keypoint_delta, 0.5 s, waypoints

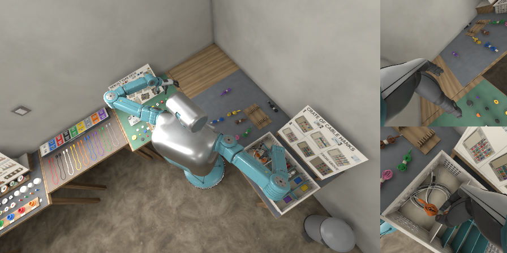R 281 1299 269, -56 80 -23, 69 60 40, 3, tips 15 33 124, 16 56 125, 7 45 63. L -350 1142 803, 0 100 0, -87 0 -49, 96, tips 15 12 123, 21 -106 124, 4 -106 125. Base. Camera 1450, -16 91 38, 98 17 0

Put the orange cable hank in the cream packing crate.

R531487408522524530522512502t501510497i502490497m500499501 L500500500 B500500500
